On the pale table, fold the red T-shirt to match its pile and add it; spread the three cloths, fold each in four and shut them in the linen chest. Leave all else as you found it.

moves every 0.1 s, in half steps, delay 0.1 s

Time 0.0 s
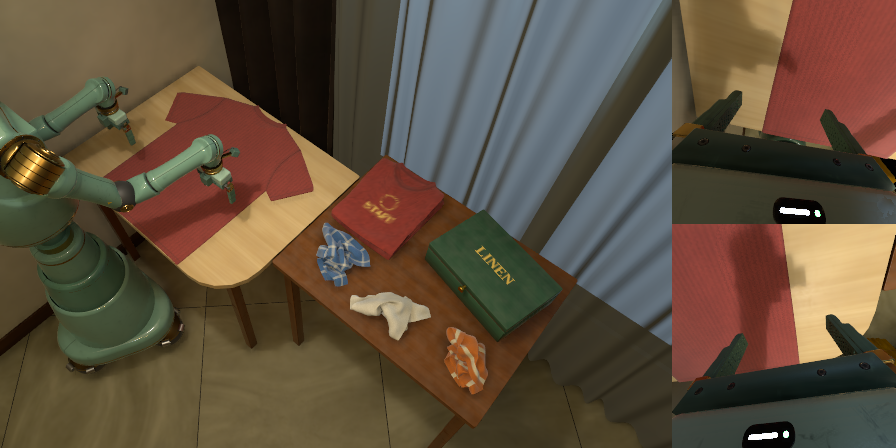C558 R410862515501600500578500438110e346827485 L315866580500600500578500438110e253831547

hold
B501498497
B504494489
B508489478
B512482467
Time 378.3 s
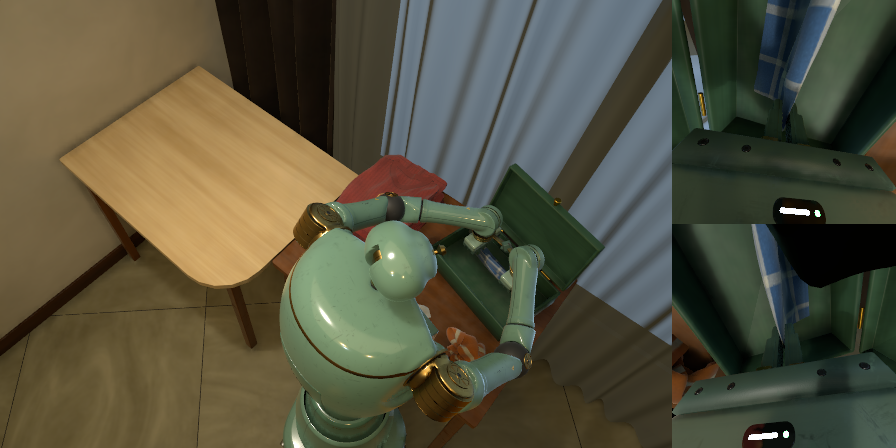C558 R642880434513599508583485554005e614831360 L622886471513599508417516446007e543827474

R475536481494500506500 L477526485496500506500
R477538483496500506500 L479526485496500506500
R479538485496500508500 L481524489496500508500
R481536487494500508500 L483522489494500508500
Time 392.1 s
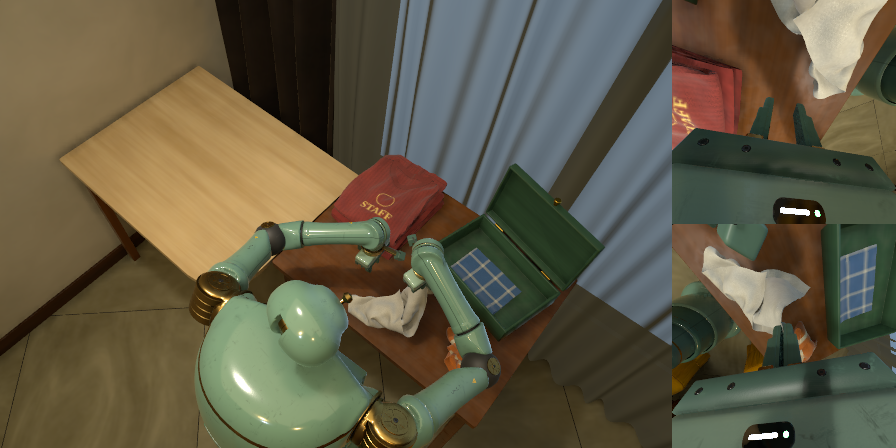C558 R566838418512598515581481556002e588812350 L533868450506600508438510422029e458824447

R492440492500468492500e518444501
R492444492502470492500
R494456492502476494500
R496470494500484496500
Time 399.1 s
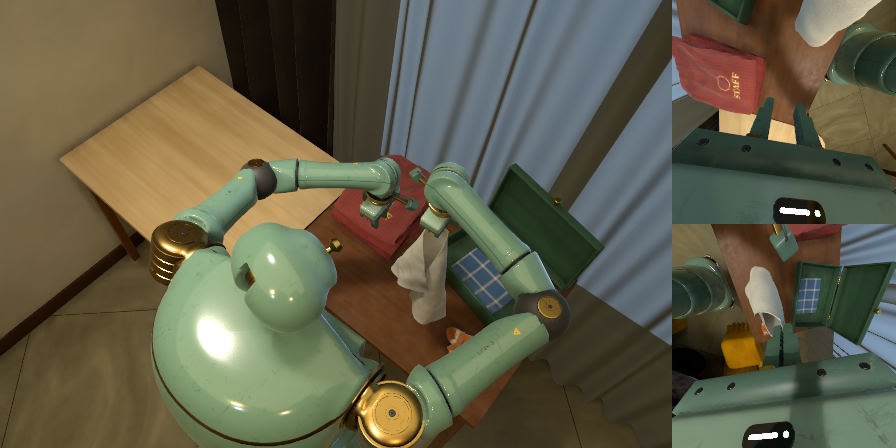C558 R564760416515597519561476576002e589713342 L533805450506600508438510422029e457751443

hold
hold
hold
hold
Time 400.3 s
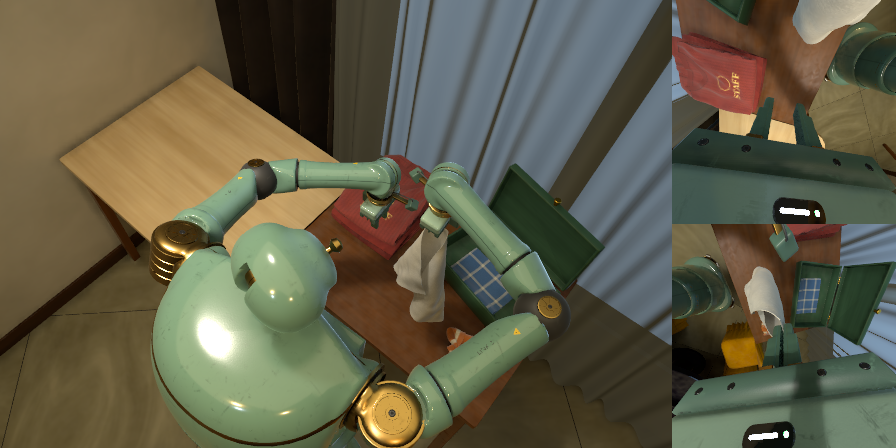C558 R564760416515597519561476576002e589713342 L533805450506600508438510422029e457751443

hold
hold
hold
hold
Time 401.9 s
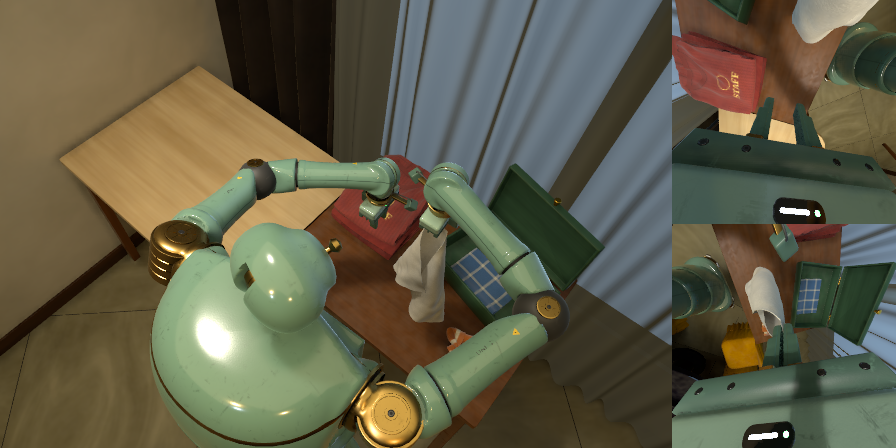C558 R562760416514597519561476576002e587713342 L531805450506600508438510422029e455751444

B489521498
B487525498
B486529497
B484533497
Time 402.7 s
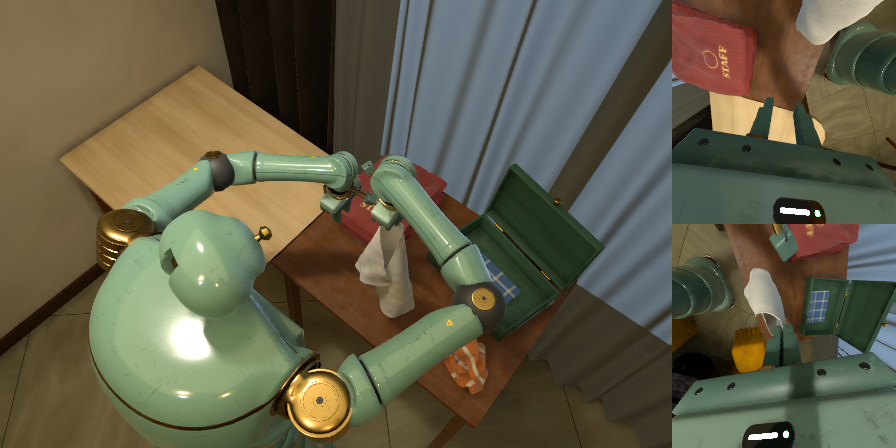C558 R536760421515597519562476575002e562713346 L506805455506600507436510423029e432751449

B478544496
B478543496
B478543496
B479542496
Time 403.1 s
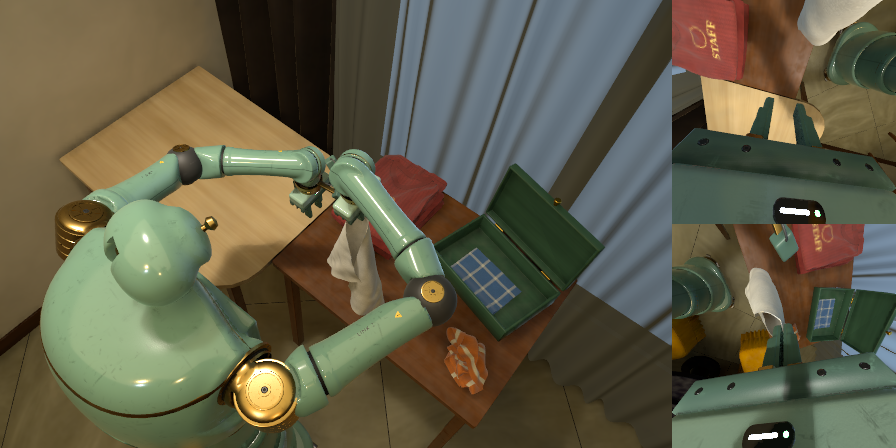C558 R514760425515597519563476574002e537713350 L484805459506600507435510424029e408751455

B480540496
B481538496
B483535497
B485531497
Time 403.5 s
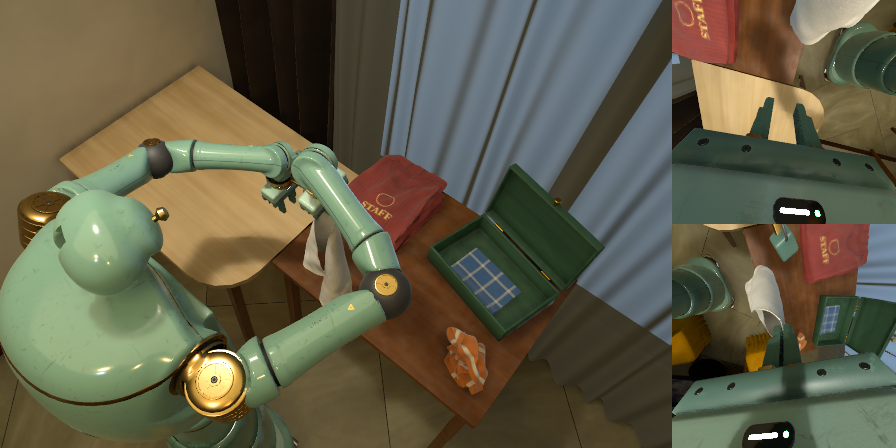C558 R499760428516597519564476573002e523713352 L469805463507600507435510425029e395751459

B486528497
B488523498
B491518499
B493513499
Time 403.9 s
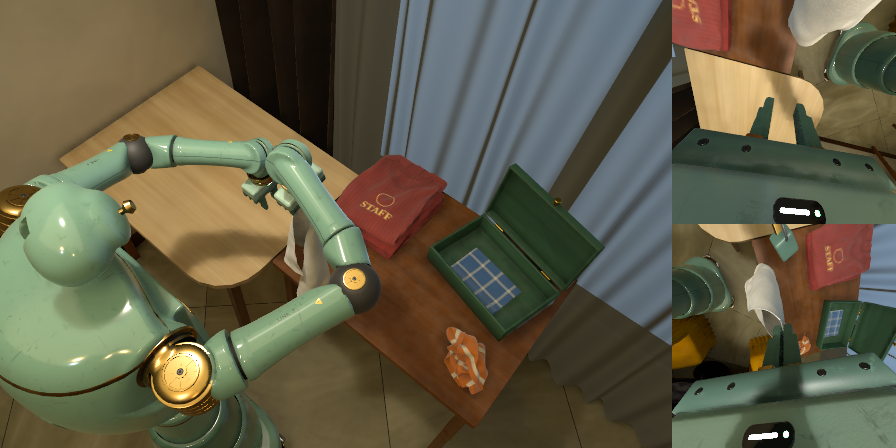C558 R487760431516597518564476573002e510713355 L458805465507600507434510425029e383751462

B496508499
B499504499
B499503500
B498506500
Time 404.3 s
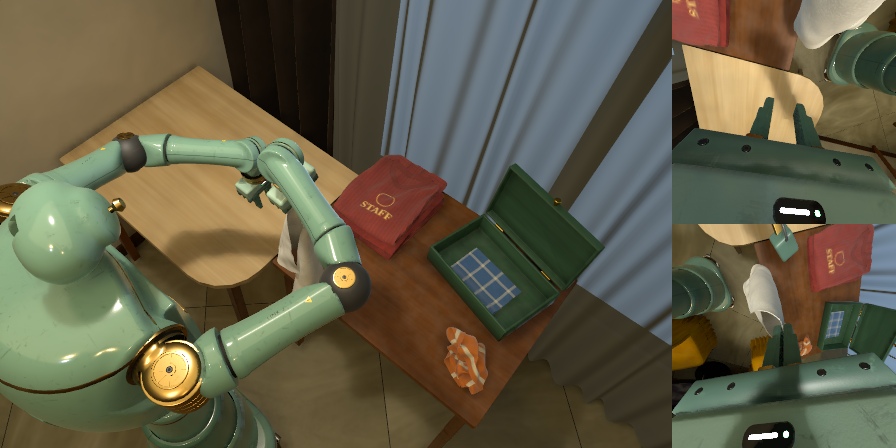C558 R484760431516597518565476572002e506713356 L455805466507600507434510426029e379751463

B497510500
B496514500
B495518500
B493522500
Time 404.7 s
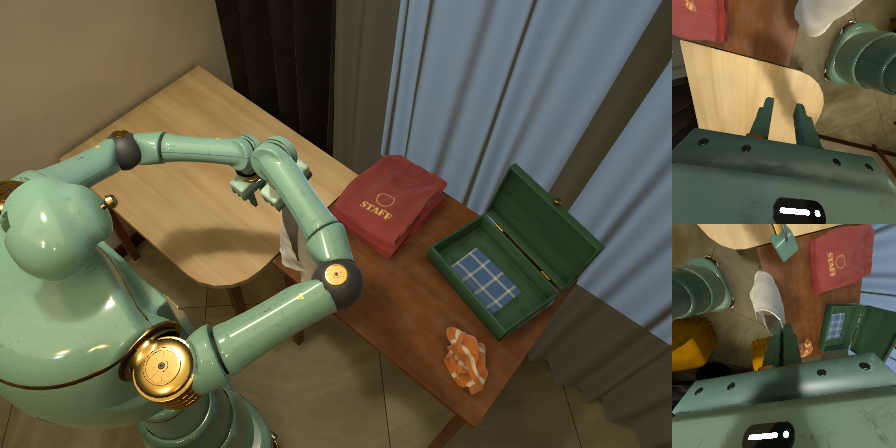C558 R478760434516597518565476572002e500713358 L449805469507600507434510426029e373751466

B492526500
B491529500
B490532500
B489536500
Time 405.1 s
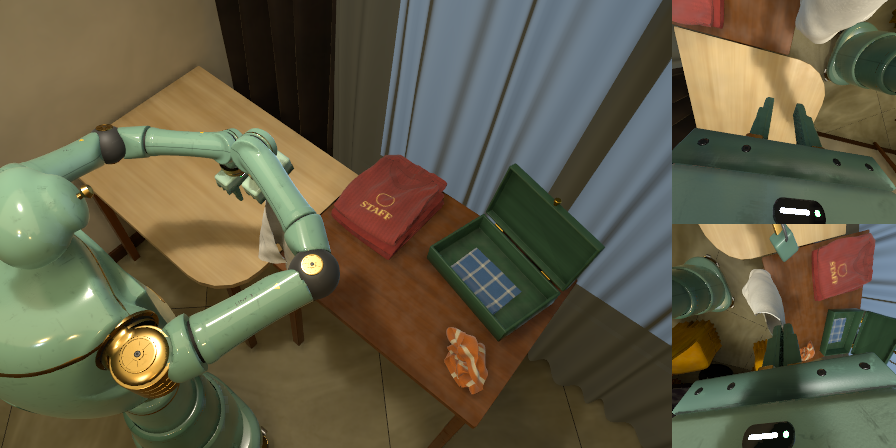C558 R467760439516597518565476572002e488713364 L438805474507600507434510426029e361751471

B488539500
B488542500
B487543500
B486545500
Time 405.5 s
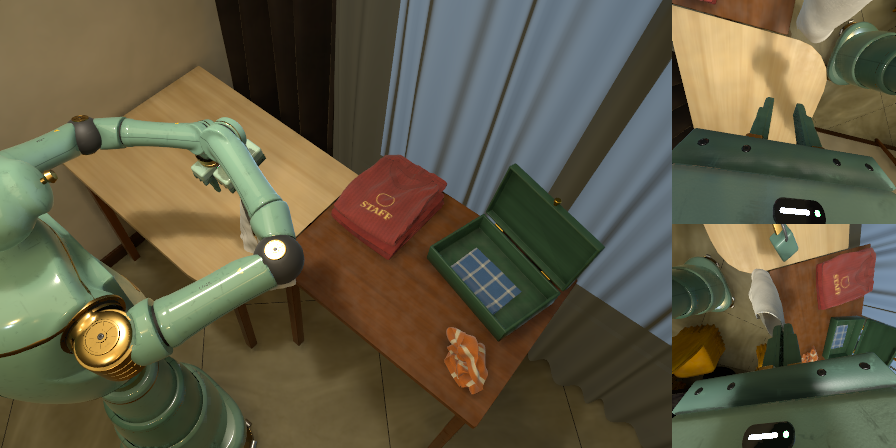C558 R449760447516597518565476572002e471713371 L420805482507600507434510426029e344751479

B486546500
B486548500
B485549500
B485549500
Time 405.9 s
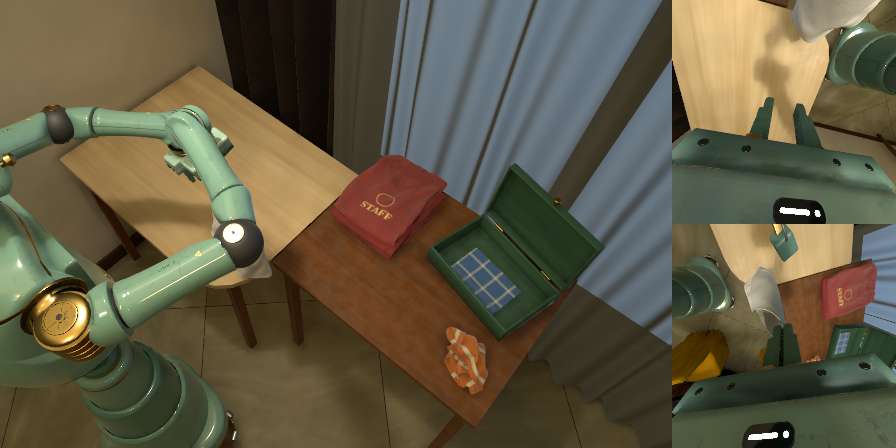C558 R430760456516597518565476572002e452713380 L401805491507600507434510426029e325751488

B485549500
B486549500
B486549500
B485548500
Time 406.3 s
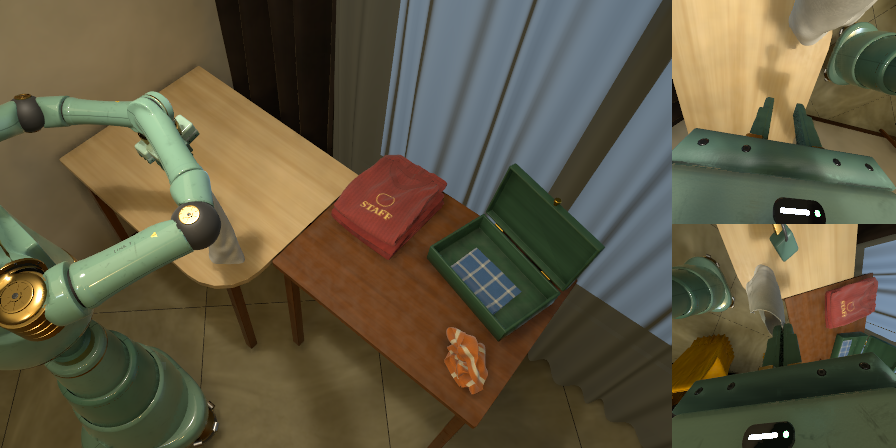C558 R410760465516597518565476572002e431713390 L381805500507600507434510426029e305751497

B486546500
B487544500
B487542500
B487541500
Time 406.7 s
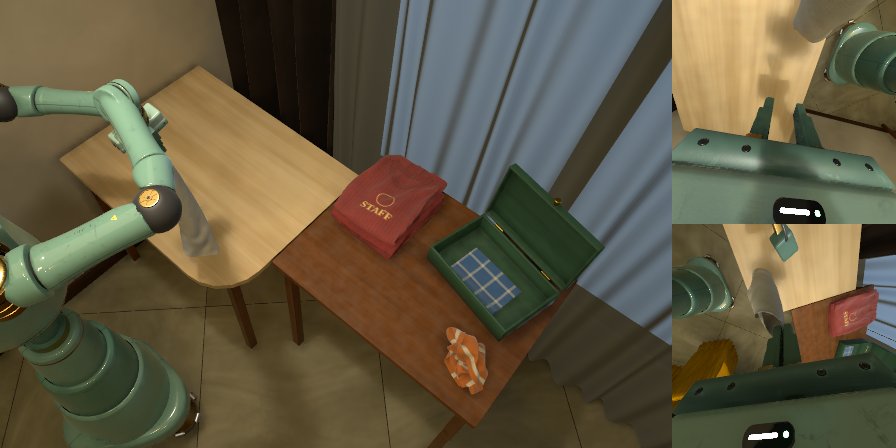C558 R391760474516597518565476572002e413713398 L362805509507600507434510426029e286751506

B489538500
B489536500
B490532501
B491529500
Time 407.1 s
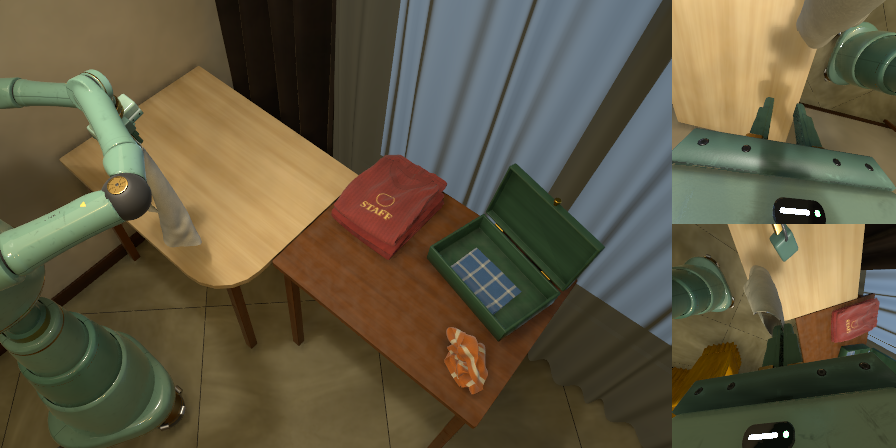C558 R376760481516597518564476573002e398713405 L347805516507600507434510425029e271751513

B493524500
B494521500
B495518500
B496514500
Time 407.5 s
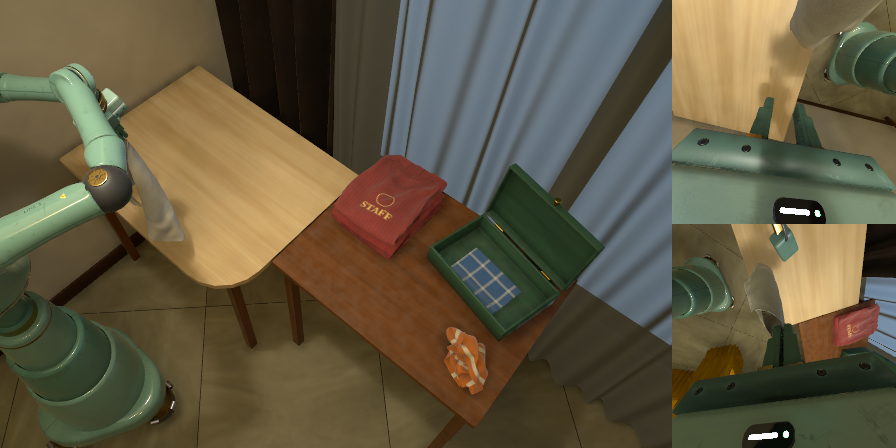C558 R367760485516597518564476573002e389713409 L338805520507600507434510426029e262751517

B497509500
B498505500
hold
hold
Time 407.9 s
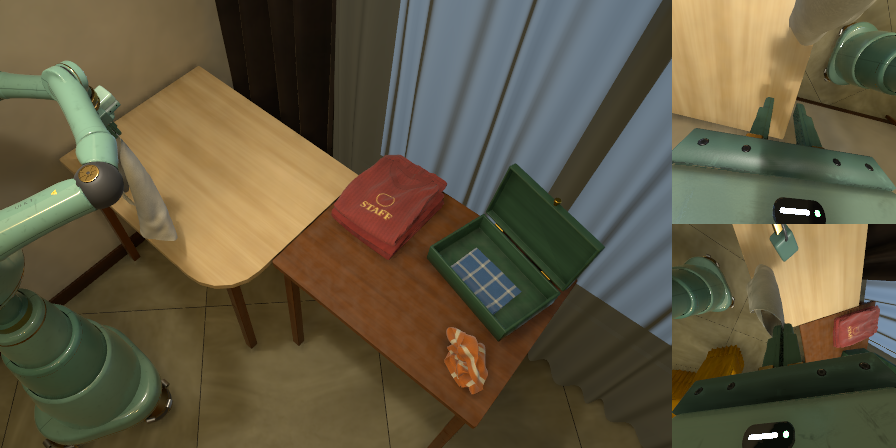C558 R364760486516597518564476573002e387713410 L336805521507600507434510425029e260751518

hold
hold
hold
hold
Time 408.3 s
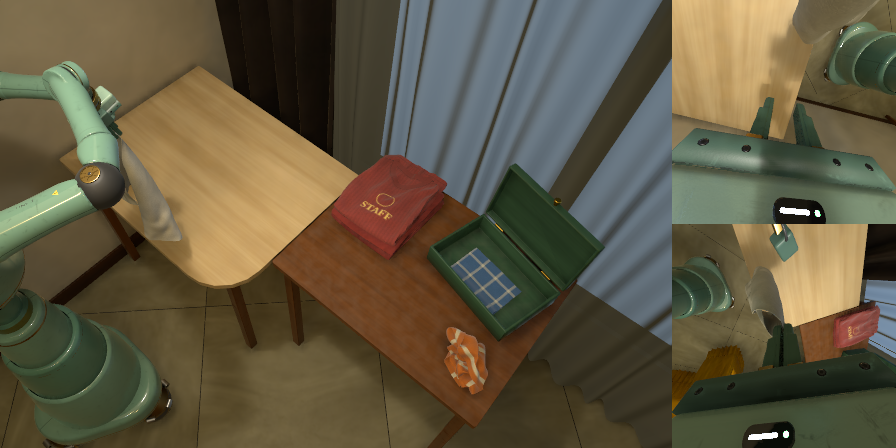C558 R365760486516597518564476573002e387713410 L336805521507600507434510425029e260751518

hold
hold
hold
hold
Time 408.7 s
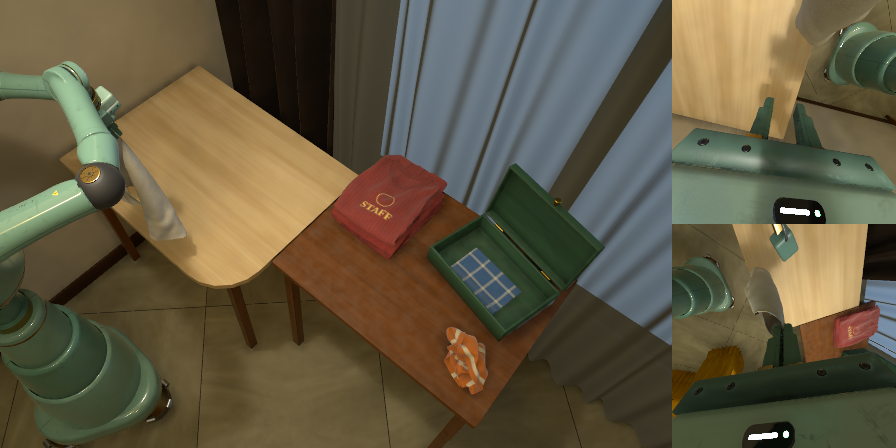C558 R365760486516597518564476573002e387713410 L336805521507600507434510426029e260751518

hold
hold
hold
hold
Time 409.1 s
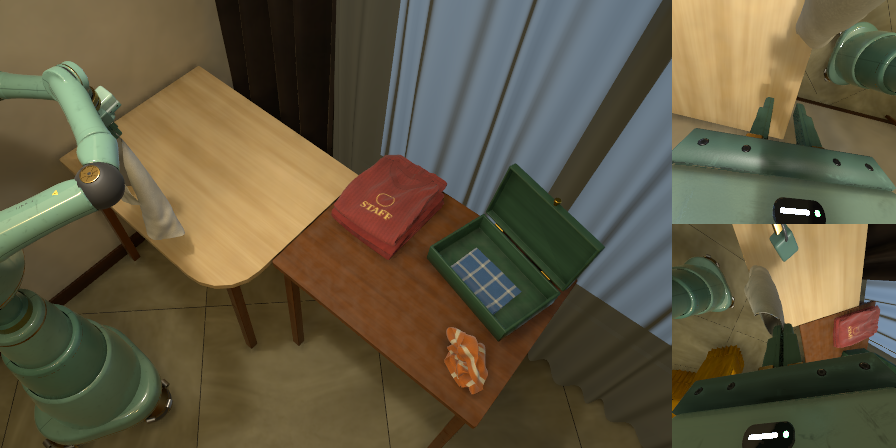C558 R365760486516597518564476573002e387713410 L336805521507600507434510426029e260751518

hold
hold
hold
hold
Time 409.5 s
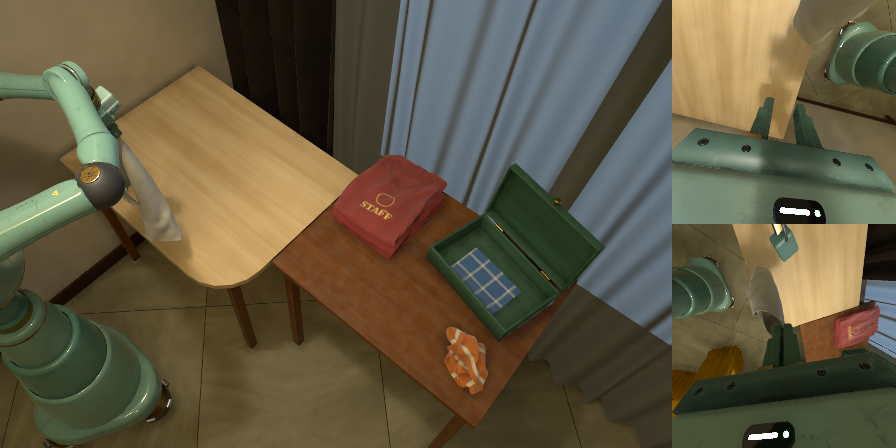C558 R365760486516597518564476573002e387713410 L336805521507600507434510426029e260751518

hold
hold
R502498502500504500500 L496502498502494496500
R504498504502512502500 L494504496502488492503
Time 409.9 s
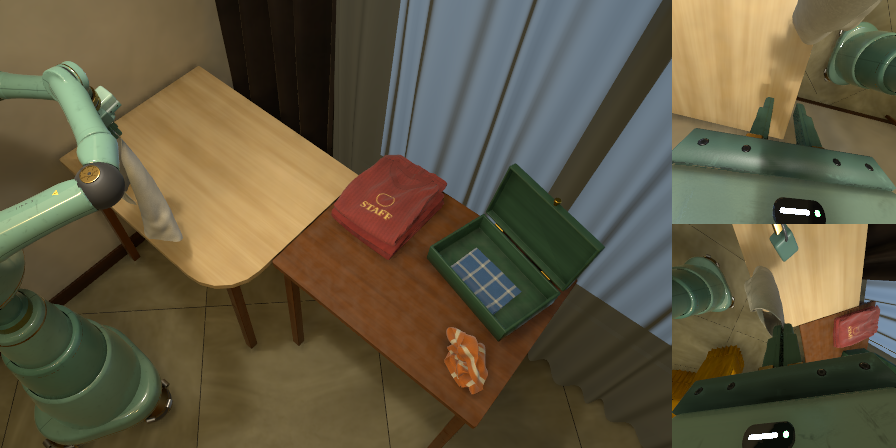C558 R365760486516597518565476572002e387713410 L336805521507599508434510425029e260751518

R508498508504518504500 L490508496503482488500
R513496511504524504500 L486510495505476486500
R513496511504526506500 L486512495505474484500
R513498511506528506500 L486512493503472482500
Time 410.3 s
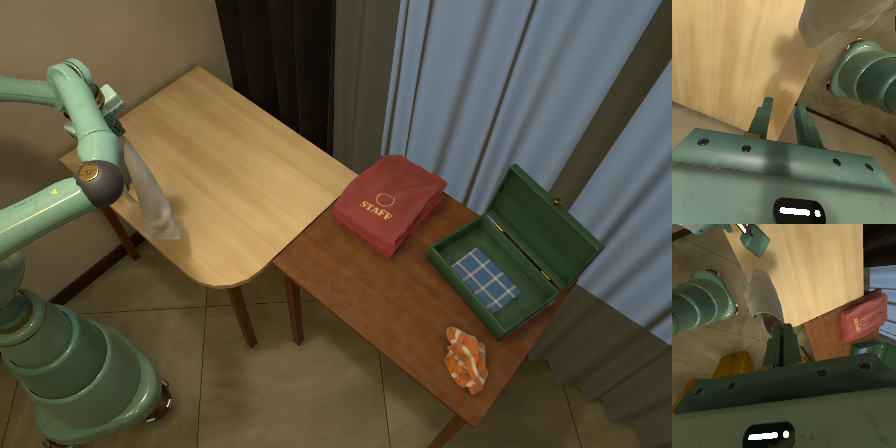C558 R368760488515597518577476559002e386712411 L333807520516598513450519416032e252754519

R513498511506528506500 L486510493505472482500
R513498511506528504500 L486510493505472484500
R513498511506528504500 L486512493505472484500
R513498511506528506500 L486512493505474484500
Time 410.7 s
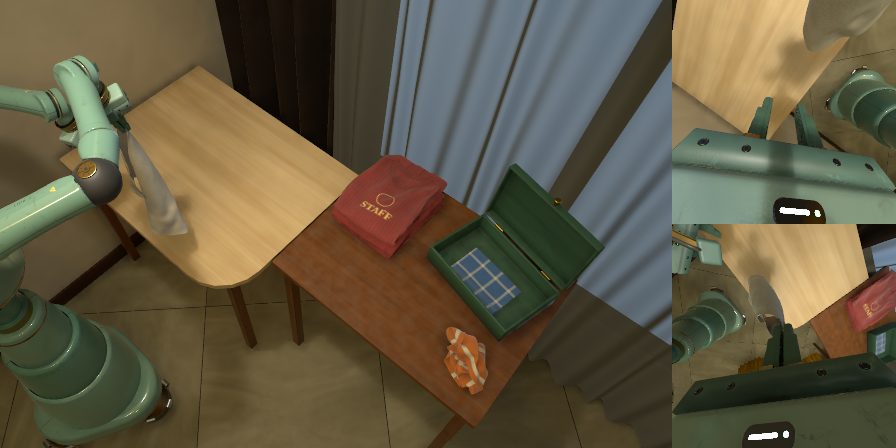C558 R370760491516597520587477543002e386711412 L331809518524595520470527409032e247757520

R510498510504526506500 L488512493505474482500
R512498509504526506500 L488510493505472482503
R512498509506528506500 L488510493505472484500
R513498511506528506500 L488510491505472484500
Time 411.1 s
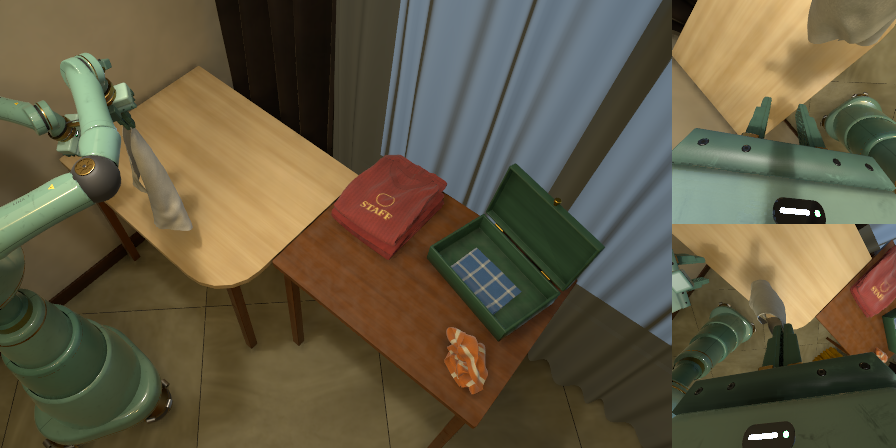C558 R373759493516597520596480521002e385710413 L328812517532590531496534406035e240763518

R510500510504528506500 L489510488503474482500
R512500509504530506500 L491510488501478478500
R512500509506530506500 L491510488499480476500
R510500510506532506500 L491510486497480476500
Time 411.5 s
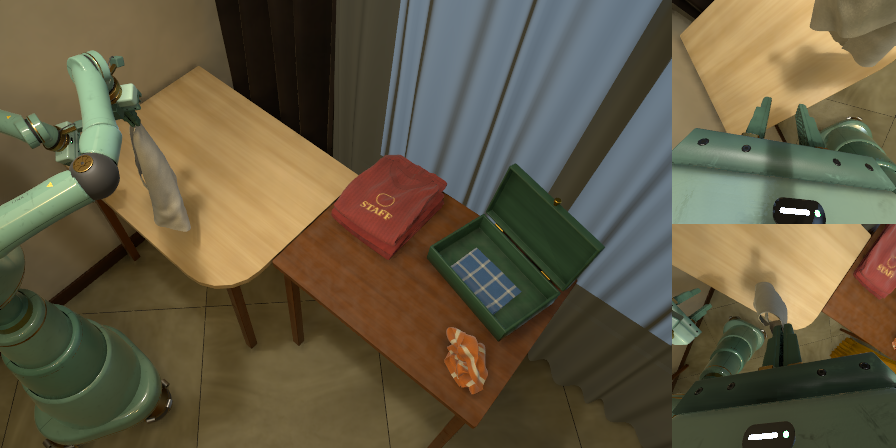C558 R376760496516597520599484499002e384710414 L326814515540584537518533407035e235768515

R510502510506532506500 L491510486497482476500
R510502510504530506500 L491510486497482474500
R510502510504532506500 L491510486497480474500
R510504510506532506500 L491508486497482474500
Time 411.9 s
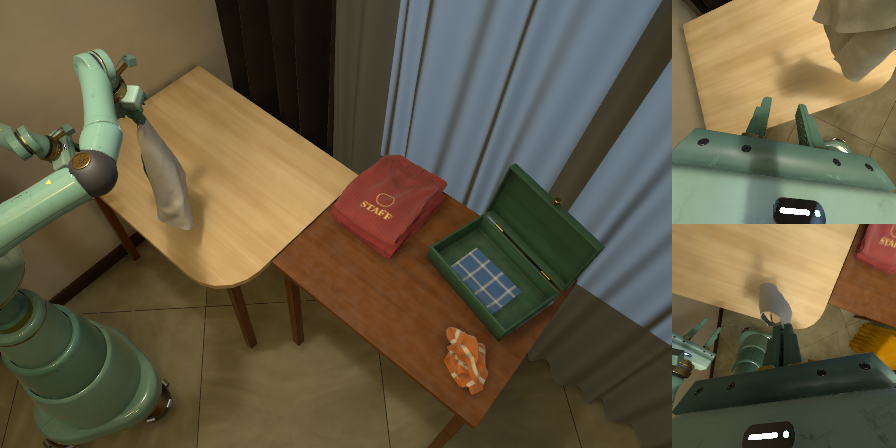C558 R379760498516597520596489475002e383709416 L324817512549577542537525410035e228773511

R512504507506532508500 L491508486497482474500
R512504507506532508500 L491508486497482474503
R510506508506532506500 L491508486497482474500
R508506508504532506500 L491508488497480476500
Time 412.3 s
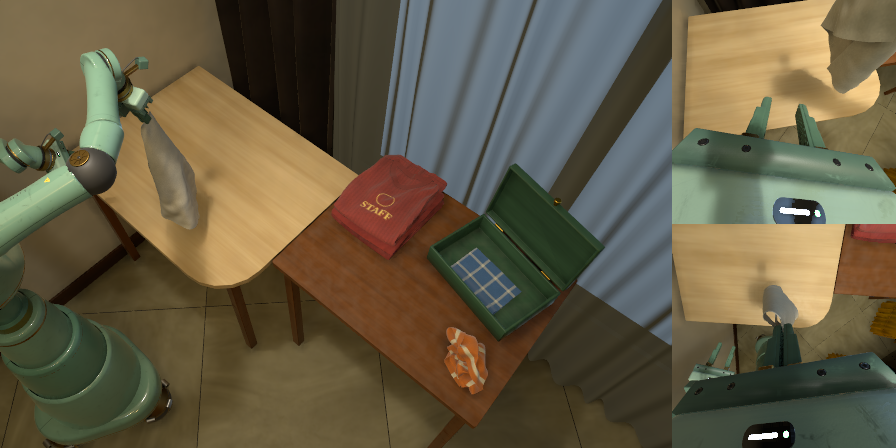C558 R381762500516597520587496452002e382709417 L322818509557568547552514416038e222778506

R510506508504530506500 L489508488497480476500
R510506510506530508500 L489508486497482476500e481518475
R508504506504524506500 L493506488497486480500
R506502504502518504500 L496506492499490486500
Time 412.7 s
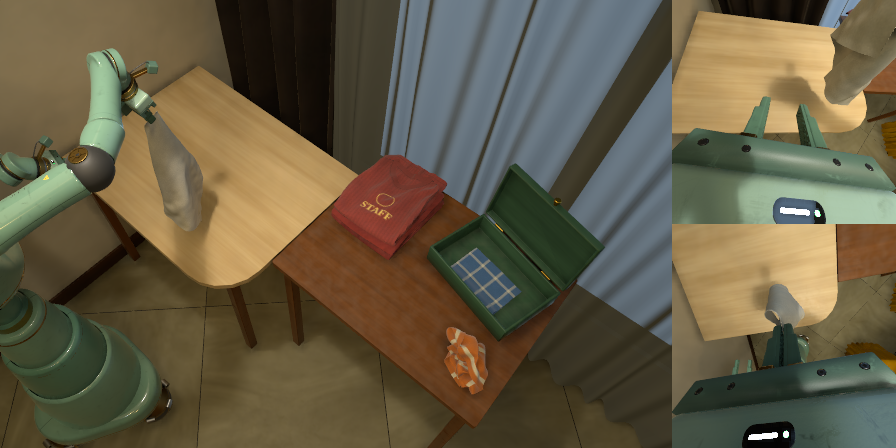C558 R383763502516597520575501434002e381710419 L320820507561559553564502424038e219782501

L496502496500496492500
R500500500502502500500
hold
hold
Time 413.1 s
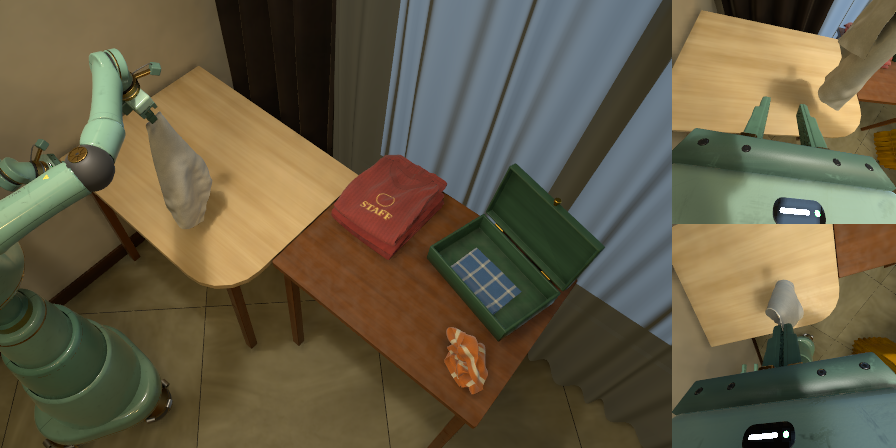C558 R384763502516597520573502431002e381710419 L320821506562557554566500425038e218783500

hold
R500504500 L500504500e497518482
R498516500e500526502 L500518500e488546455
R498532498e502546502 L500532498e485570439
